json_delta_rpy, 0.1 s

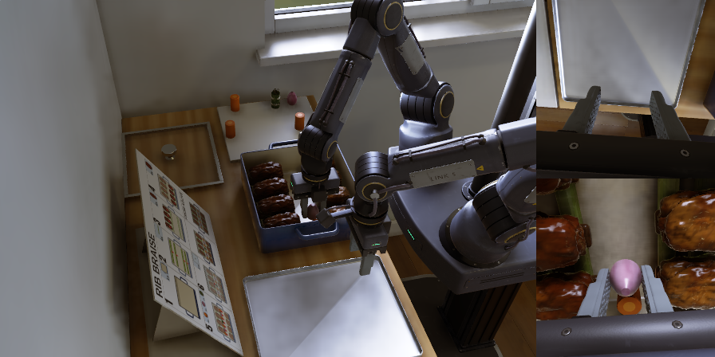R 409 -36 919, 0 0 -100, -100 1 0, 32. L 392 229 1052, 0 0 -100, -1 -100 0, 53. Base. Camera 729 889 1946, -16 -71 -68, -98 22 0

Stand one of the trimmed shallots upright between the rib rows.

{"right": {"position": {"x": 0.0, "y": -0.1, "z": -7.4}, "rotation": {"roll": -0.1, "pitch": 0.1, "yaw": 0.0}, "grip": 0.25}}
